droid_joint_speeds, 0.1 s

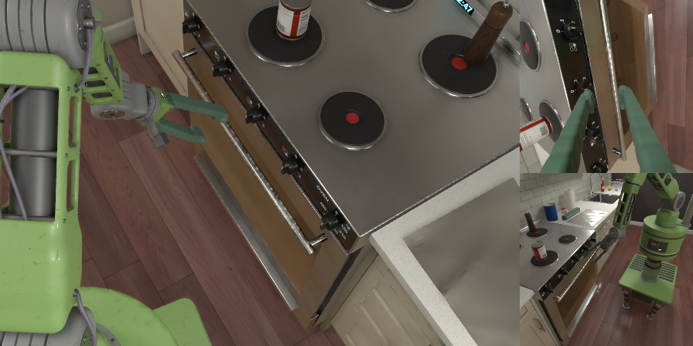R joints 26 49 115 -101 32 64, 526 -413 354, 7 -62 -78, -9 78 -62, 53. Torso joints 118. Camera -156 -156 1498, 40 -24 -88, -41 -91 6

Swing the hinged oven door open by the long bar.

[-0.08, 0.63, -0.42, -0.30, 0.31, 0.43, 0.62, 0.000]
